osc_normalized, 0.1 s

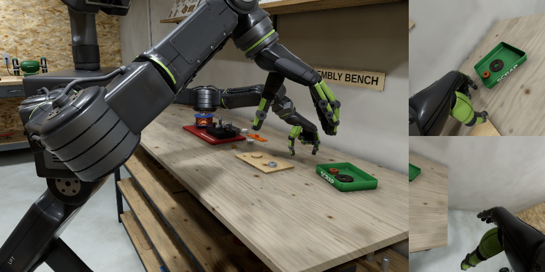R 501 -248 293, 0 0 -100, 100 0 0, 96, tips 15 -12 123, 21 106 124, 4 106 125, -13 107 122, -28 104 102. L 610 285 72, 1 1 -100, -98 -20 -1, 36, tips 15 -11 124, 15 -82 126, 6 -43 74, -10 -41 64, -22 -39 58. Base. Camera 428 -825 435, -13 95 -27, 99 13 -1

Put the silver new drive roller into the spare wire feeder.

[0.000, 0.000, 0.000, 0.000, 0.000, 0.000, -1.00, 0.000, 0.000, 0.000, 0.000, 0.000, 0.000, 0.000, 0.000, 0.000, 0.000, 0.000, 0.000, 0.000, 0.000, 0.000, -0.133, 0.022, 0.001, -0.001, -0.002, -0.013, 0.23, 0.000, 0.000, 0.000, 0.000, 0.000, 0.000, 0.000, 0.000, 0.000, 0.000, 0.000, 0.000, 0.006, 0.004, 0.010, 0.000, 0.000, 0.000]
